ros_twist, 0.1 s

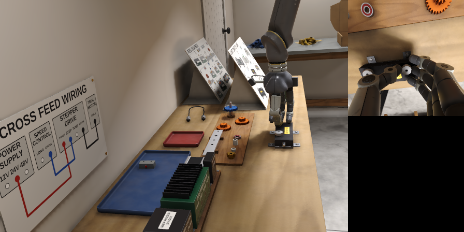R 505 -160 57, 0 -1 -100, 23 -97 0, 20, tips 0 -21 175, 30 15 176, 0 22 178, -30 15 176. Base. Camera -36 990 520, 64 -70 -32, -76 -64 -11

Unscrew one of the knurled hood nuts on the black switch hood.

twist: {linear: {x: 0.000, y: -0.001, z: -0.009}, angular: {x: 0.04, y: -0.06, z: 2.06}}
gripper: {position: 0.005}
thumb: {thumb_x: 0.000, thumb_y: 0.000, thumb_z: 0.000}
index: {index_x: 0.000, index_y: 0.000, index_z: 0.000}
middle: {middle_x: 0.000, middle_y: 0.000, middle_z: 0.000}
ring: {ring_x: 0.000, ring_y: 0.000, ring_z: 0.000}
cmd_vel: {linear: {x: 0.000, y: 0.000}, angular: {z: 0.00}}
